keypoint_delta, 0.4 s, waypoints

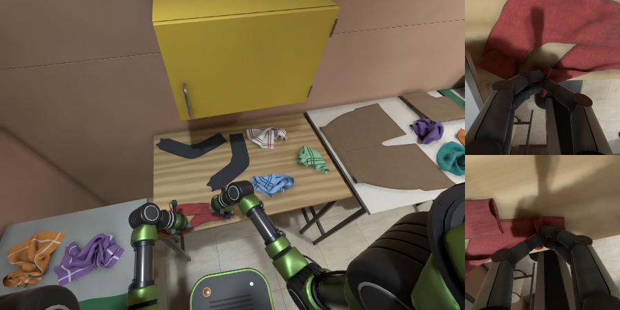R -41 877 303, 0 100 0, 100 0 5, 0, tips 0 -6 143, 12 6 145, -12 7 145. L -215 862 235, -2 100 8, 100 1 9, 0, tips 0 6 143, 12 -7 145, -12 -8 145. Base. Head -9 54. Camera 1678, 0 81 58, 100 0 0

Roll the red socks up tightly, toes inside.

R498490497499499500498499501t500505497i500495498m500494498 L508482481492495530492492540t500494497i500506498m500506498 B500500500 E500500
